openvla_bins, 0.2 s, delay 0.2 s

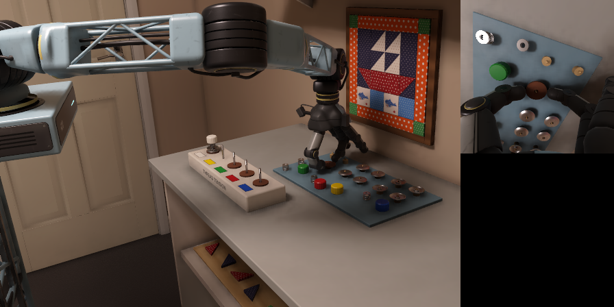R 274 28 1357, 8 93 35, 75 -29 60, 37, tips 0 -33 158, 30 125 157, 0 28 160, -30 125 157. Base. Camera 541, -8 -93 -35

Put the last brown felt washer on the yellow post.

128 128 128 128 128 128 28 128 125 127 128 128 128 128 129 127 128 128 128 128 128 128
